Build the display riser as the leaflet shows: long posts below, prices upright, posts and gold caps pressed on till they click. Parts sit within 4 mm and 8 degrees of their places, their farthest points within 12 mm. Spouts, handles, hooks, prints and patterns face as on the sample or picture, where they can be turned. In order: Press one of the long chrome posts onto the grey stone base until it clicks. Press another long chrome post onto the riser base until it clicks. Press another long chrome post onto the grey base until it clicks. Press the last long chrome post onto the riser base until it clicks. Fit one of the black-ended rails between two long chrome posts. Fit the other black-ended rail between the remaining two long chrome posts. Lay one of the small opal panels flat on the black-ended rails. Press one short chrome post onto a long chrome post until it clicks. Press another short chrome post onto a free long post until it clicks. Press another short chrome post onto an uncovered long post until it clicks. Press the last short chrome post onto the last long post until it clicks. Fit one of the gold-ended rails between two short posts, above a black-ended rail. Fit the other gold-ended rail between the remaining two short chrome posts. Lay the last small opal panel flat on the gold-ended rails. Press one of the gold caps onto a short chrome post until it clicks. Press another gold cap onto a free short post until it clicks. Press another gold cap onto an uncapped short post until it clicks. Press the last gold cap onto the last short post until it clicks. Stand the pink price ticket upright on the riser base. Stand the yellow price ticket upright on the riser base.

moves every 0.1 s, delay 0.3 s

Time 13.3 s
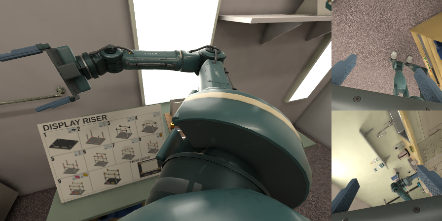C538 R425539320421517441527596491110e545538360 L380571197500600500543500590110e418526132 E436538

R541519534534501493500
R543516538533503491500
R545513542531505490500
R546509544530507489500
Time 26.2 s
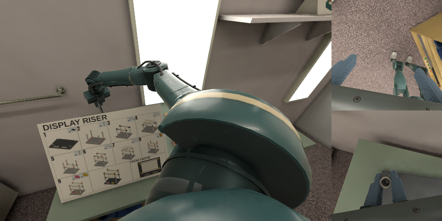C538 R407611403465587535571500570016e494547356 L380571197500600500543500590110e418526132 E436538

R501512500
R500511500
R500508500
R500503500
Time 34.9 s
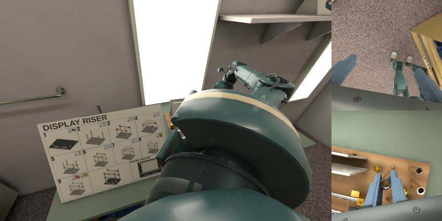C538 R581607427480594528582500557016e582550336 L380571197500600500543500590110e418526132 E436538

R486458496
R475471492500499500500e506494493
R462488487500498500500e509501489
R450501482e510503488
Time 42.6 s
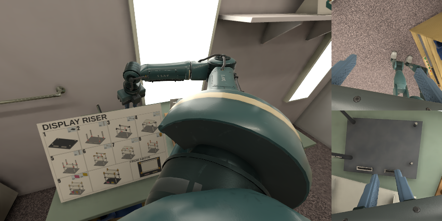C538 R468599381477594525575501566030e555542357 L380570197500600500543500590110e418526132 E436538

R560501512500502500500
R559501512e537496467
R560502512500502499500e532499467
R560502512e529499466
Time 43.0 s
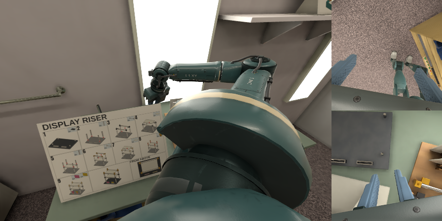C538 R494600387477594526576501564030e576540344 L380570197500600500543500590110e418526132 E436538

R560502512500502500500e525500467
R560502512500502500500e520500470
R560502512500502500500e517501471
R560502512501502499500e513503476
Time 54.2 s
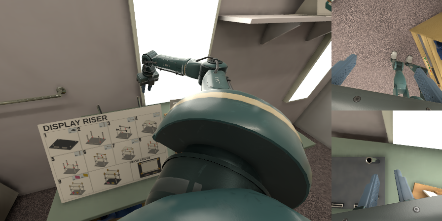C538 R480599422478594526577500564029e550544359 L380572197500600500543500590110e418527132 E436538

R559502483500485500500
R560502483500485500500
R559502483500485500500e532490471
R559502484500485499500e529497471
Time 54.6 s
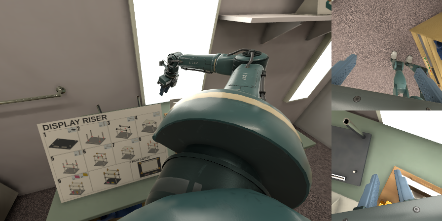C538 R506599414472594520560500580029e571535347 L380571197500600500543500590110e418526132 E436538

R559502484499485499500
R560502483499485500500
R560502483500484500500
R560502483500484499500e517506475
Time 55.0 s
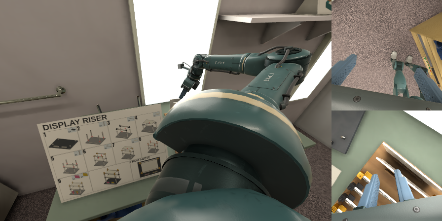C538 R532600407469594514541500591029e584532334 L380571197500600500543500590110e418526132 E436538

R559503483500485499500e514509479
R559503483500485499500
R559502483500485499500
R556503484500485500500
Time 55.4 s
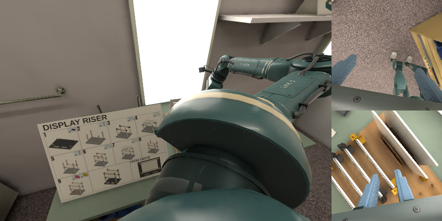C538 R559601400466594506519500598029e592534324 L380571197500600500543500590110e418526132 E436538

R547508487500487500500
R535512490500491499500
R521512494500495499500
R509509498500497499500
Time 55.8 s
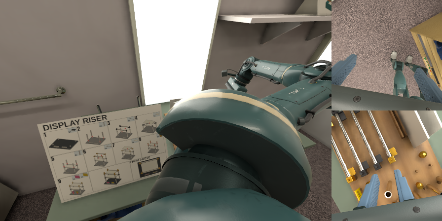C538 R585603393465594498496500600029e594537320 L380571197500600500543500590110e418526132 E436538

R502505500
hold
hold
hold
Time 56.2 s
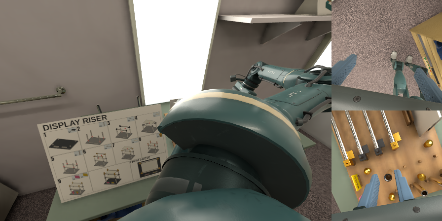C538 R588607391466594497492500600029e594539320 L380571197500600500543500590110e418526132 E436538

R500507500
R500514500
R500522500
R500526500
R500522500e499516502
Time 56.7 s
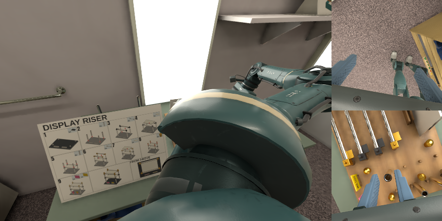C538 R588610391466594497492500600029e594541321 L380571197500600500543500590110e418526132 E436538

R500515500e499512501 Le500500500
R501507499e500505500
R500502500e499498501
hold
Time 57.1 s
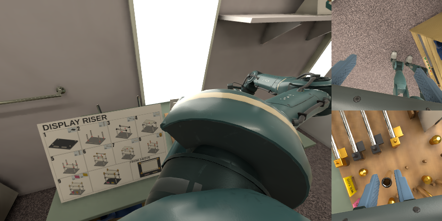C538 R588617391466594497492500600029e593545322 L380570196500600500543500590110e418526132 E436538

R500500500500500500470
hold
hold
hold
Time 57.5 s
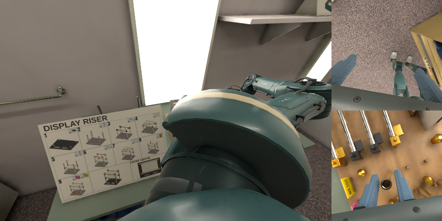C538 R589621391466594497492500600029e593547322 L380572197500600500543500590110e418527132 E436538

hold
hold
hold
hold
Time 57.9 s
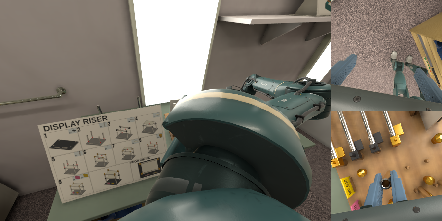C538 R589621391466594497492500600015e593547322 L380572197500600500543500590110e418527132 E436538

R500495500
R499489500
R497481501499501498500
R493473502498504495500
R483470504495508489500
R473470506494511482500
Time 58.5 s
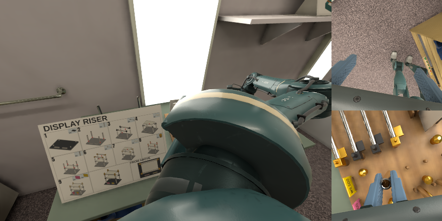C538 R588616391467595497493501600015e593544321 L380572197500600500543500590110e418527132 E436538

R463474509495515476500e486464516
R456479510498518473500e480469522
R450484512504519474500e476476526
R446488512509519477500e474486528
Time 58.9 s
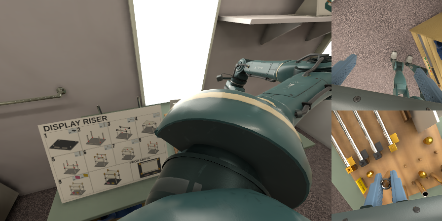C538 R577604394493599493511508599015e590529325 L380572197500600500543500590110e418527132 E436538

R443492512513519483500e475497528
R440497512516518489500e476506527
R438501510518517495500e477514526
R437505507519516499500e478519524
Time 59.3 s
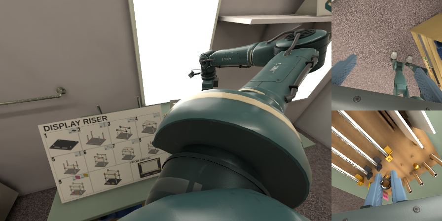C538 R554598399526596502537488592015e579523337 L380572197500600500543500590110e418527132 E436538

R436507503518516505500
R435509500517517510500
R435511496515518514500
R434512492512518518500
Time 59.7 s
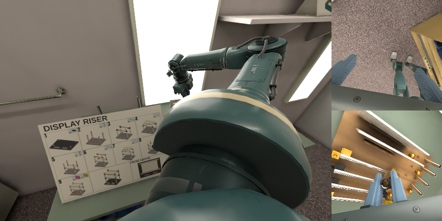C538 R526600402531593521557464573015e569530348 L380572197500600500543500590110e418527132 E436538

R434511489508519522500
R436510486505520525500
R443511485502518524500
R453512486500515521500
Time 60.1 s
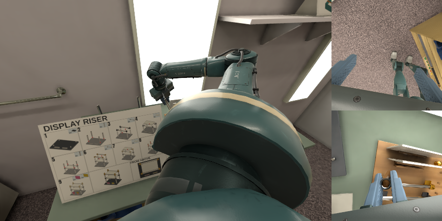C538 R497605399515594532583471547015e559539355 L380572197500600500543500590110e418527132 E436538

R470511491499510514500
R485509495500505508500
R495505498500502503500
hold
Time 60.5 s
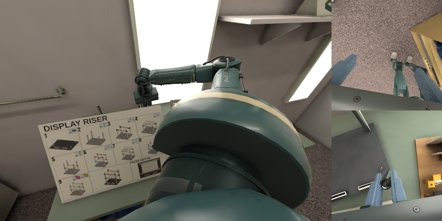C538 R476610393493594532597499526015e553544358 L380572197500600500543500590110e418527132 E436538

hold
hold
hold
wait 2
R500499501
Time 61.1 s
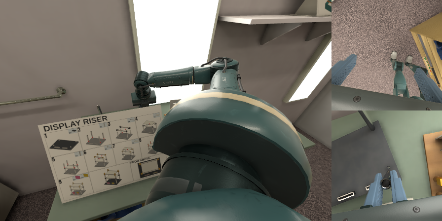C538 R475611392491594532597500525015e552544358 L380572197500600500543500590110e418527132 E436538

hold
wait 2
R499503505
R497506509
R497509508
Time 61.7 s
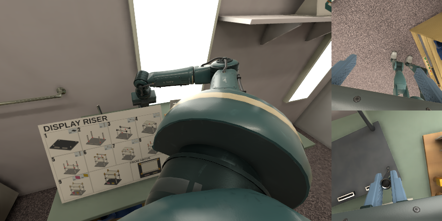C538 R475611393491594532597500525015e552544358 L380572197500600500543500590110e418527132 E436538

R498511505
R499512502
R500513500
R500512500
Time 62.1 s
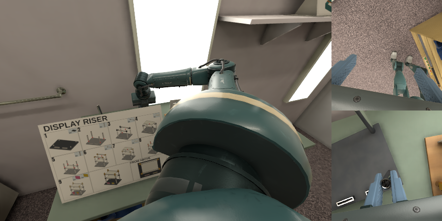C538 R474615396492594532597500525015e550546358 L380572197500600500543500590110e418527132 E436538

R500509500
hold
hold
R501503500500500500500
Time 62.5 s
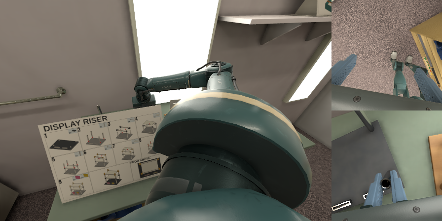C538 R474619396491594532597500525015e549548359 L380572197500600500543500590110e418527132 E436538

hold
hold
R500507500
R500511500
R500514500
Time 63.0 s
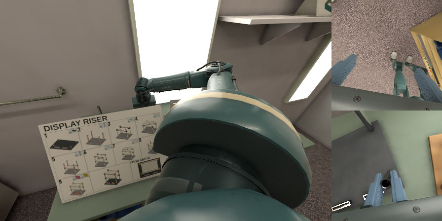C538 R474619396491594533597501525015e549548359 L380572197500600500543500590110e418527132 E436538

R501516500
R501517500
hold
hold
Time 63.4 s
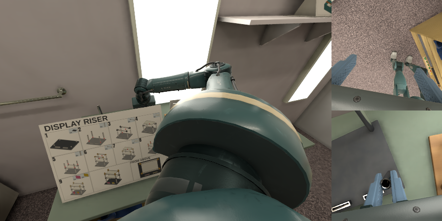C538 R474620397492594533597500525015e548548360 L380572197500600500543500590110e418527133 E436538

R501509500
R502501500
R501500500
R501500500499500500514
hold
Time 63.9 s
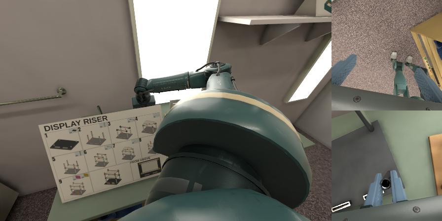C538 R474619396492594533597500525015e549548359 L380572197500600500543500590110e418527132 E436538

hold
hold
hold
hold
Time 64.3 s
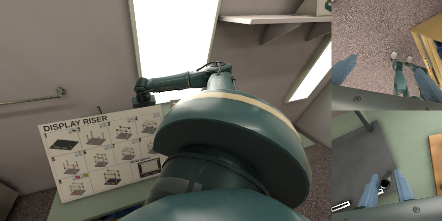C538 R474619396492594532597500525029e549548359 L380572197500600500543500590110e418527132 E436538

R500494500
R500486500
R500474500
R502465499500499500500
R508466495498494500500
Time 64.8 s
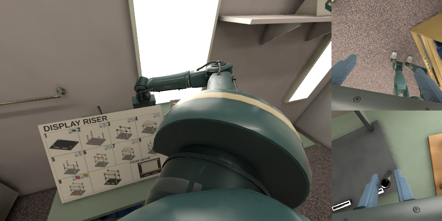C538 R474617396491594532597500525029e550547358 L380572197500600500543500590110e418527132 E436538

R516474491495487499500
R527490485492479499500
R536504480490472499500e533477482
R541512477488468498500
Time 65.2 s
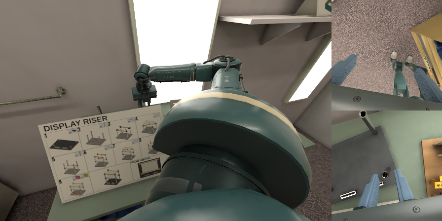C538 R479602393488596526592501538029e556541356 L380572197500600500543500590110e418527132 E436538

R542514477488466498500
R544515476488466498500
R544514476488466498500
R545514476487466498500
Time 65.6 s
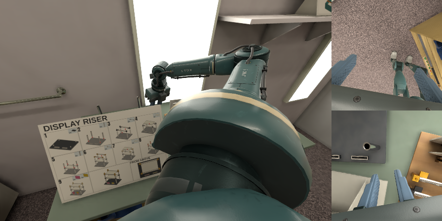C538 R497607383484599502564509576029e568531348 L380572197500600500543500590110e418527132 E436538

R546514476487466498500
R546514477488466498500e507500494
R544514477488466498500
R539516479490471499500
